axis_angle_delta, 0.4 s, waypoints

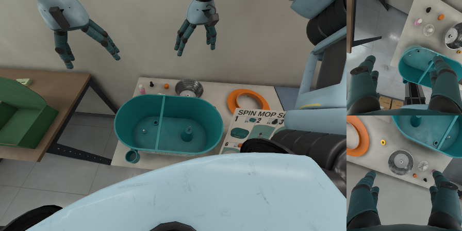R 508 -223 354, 0 0 -100, 0 100 0, 112, tips 19 -66 131, 19 66 131, -19 66 131, -19 -66 131. L 491 117 393, 0 0 -100, 0 -100 0, 112, tips 19 66 131, 19 -66 131, -19 -66 131, -19 66 131. Base. Camera 117 -20 612, 45 -14 -88, -29 -96 0

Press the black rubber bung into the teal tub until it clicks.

right position: -0.1 0.1 0.0; rotation: -0.58 -0.81 -0.02 0.1
left position: -0.1 0.1 0.0; rotation: -0.51 -0.86 0.01 0.1
base: 1.8 -2.0 13.0
